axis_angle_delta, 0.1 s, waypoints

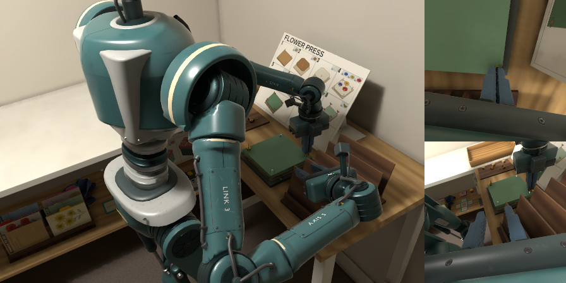R 267 -278 184, 31 87 -38, 94 -33 1, 32. L 455 -126 64, 0 0 -100, 95 -31 0, 2. Base. Camera -291 -699 793, 45 66 -60, 79 -61 -9

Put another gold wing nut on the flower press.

right position: 0.0 -0.1 0.0; rotation: 0.69 0.17 0.70 0.3
left position: -0.1 0.0 -0.5; gripper: 0.0
base: 0.0 0.0 0.0
